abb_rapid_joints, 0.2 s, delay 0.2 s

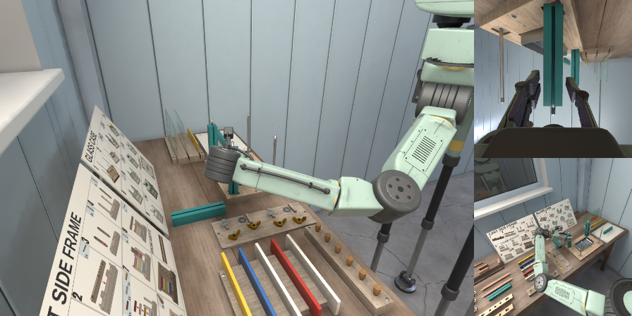R joints -31 65 64 71 -123 -91 -105, 751 -210 867, -39 -83 -40, 90 -43 0, 47. Torso joints 617. Base. Camera 1004 507 1252, -31 -84 -45, -94 35 -1
MoveAbsJ [-31.3,65.2,64.3,71.3,-123.5,-91.2,-104.6], vmax, fine, tool0;
g_MoveTo 47.3;
Set_torso [616.9];
Set_base [0.0,0.0,0.0];

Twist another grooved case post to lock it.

MoveAbsJ [-30.1,81.1,72.7,81.3,-109.6,-90.5,-117.3], vmax, fine, tool0;
